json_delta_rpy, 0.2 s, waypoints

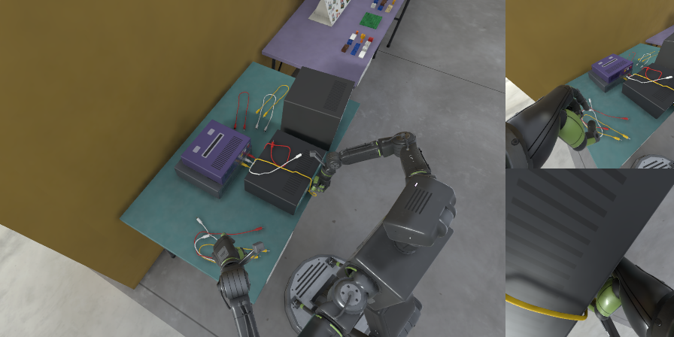R 415 -167 34, -7 83 -55, 9 -54 -84, 0, tips 13 36 106, 19 56 109, 6 45 63, -11 43 55, -22 42 51. L 377 334 419, 1 -42 -91, -100 0 -1, 11, tips 18 -28 106, 17 -66 108, 7 -43 74, -10 -40 66, -21 -40 59. Base. Camera 138 497 1391, 37 -36 -86, -70 -71 0

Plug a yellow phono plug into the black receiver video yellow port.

{"right": {"position": {"x": 7.5, "y": 2.3, "z": -0.5}, "rotation": {"roll": -0.8, "pitch": 2.8, "yaw": -2.0}, "thumb": {"thumb_x": 6.8, "thumb_y": 19.0, "thumb_z": -11.2}, "index": {"index_x": 3.7, "index_y": -18.7, "index_z": -13.5}, "middle": {"middle_x": 0.0, "middle_y": 0.0, "middle_z": 0.1}, "ring": {"ring_x": -0.2, "ring_y": 0.1, "ring_z": -0.3}, "little": {"little_x": 0.0, "little_y": -0.1, "little_z": 0.5}}, "left": {"position": {"x": -0.3, "y": 0.0, "z": 0.0}, "rotation": {"roll": 0.0, "pitch": 0.1, "yaw": 0.0}, "thumb": {"thumb_x": 0.0, "thumb_y": -0.1, "thumb_z": 0.0}, "index": {"index_x": -0.2, "index_y": -0.3, "index_z": -0.2}, "middle": {"middle_x": 0.0, "middle_y": -0.1, "middle_z": 0.1}, "little": {"little_x": -0.5, "little_y": -0.1, "little_z": -0.3}}, "base": {"forward": -0.2, "left": 0.0, "turn_left": 0.0}}
